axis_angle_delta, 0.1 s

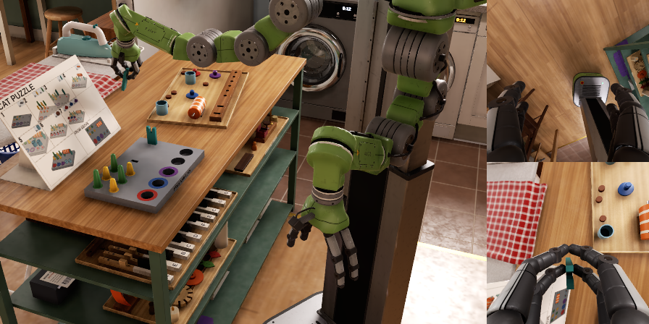R 292 -837 200, -15 -43 -89, -70 68 -21, 0, tips 18 -4 146, 18 8 146, -18 12 146, -18 -10 147. L 424 309 226, 0 0 -100, 0 -100 0, 126, tips 18 74 147, 18 -74 147, -18 -74 147, -18 74 147. Base. Camera 1089 948 1016, -50 -69 -53, -81 59 1

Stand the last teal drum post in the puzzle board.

right position: 3.4 1.2 0.1; rotation: -0.04 0.15 0.99 9.6; gripper: 0.0; thumb: 0.0 0.2 -0.1; index: 0.0 -0.4 -0.2; middle: 0.0 -0.6 -0.2; ring: 0.0 0.6 -0.3
left position: 0.0 0.0 0.0; rotation: -0.54 -0.84 -0.03 0.1
base: 0.0 0.0 0.0
